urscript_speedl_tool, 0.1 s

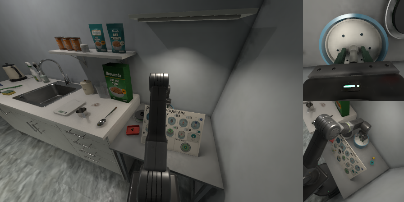R 128 635 786, 0 100 0, -95 0 32, 46. Base. Camera 720, 0 57 82, 100 0 0

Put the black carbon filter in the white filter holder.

speedl(in_tool([0.000, 0.003, -0.043, 0.00, 0.00, 0.00]), a=5)
rq_move(148)
set_base([0.000, 0.000, 0.00])
